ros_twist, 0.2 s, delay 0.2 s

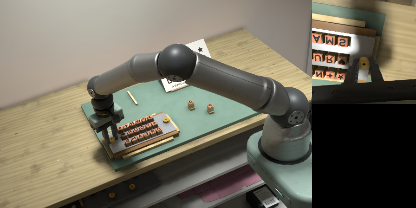R 509 -353 60, 0 0 -100, 97 24 0, 22. Base. Camera 726 836 1107, -25 -75 -61, -91 40 -12

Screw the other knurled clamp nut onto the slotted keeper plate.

twist: {linear: {x: 0.000, y: 0.000, z: 0.000}, angular: {x: 0.00, y: 0.00, z: -2.19}}
gripper: {position: 0.015}
cmd_vel: {linear: {x: 0.000, y: 0.000}, angular: {z: 0.00}}
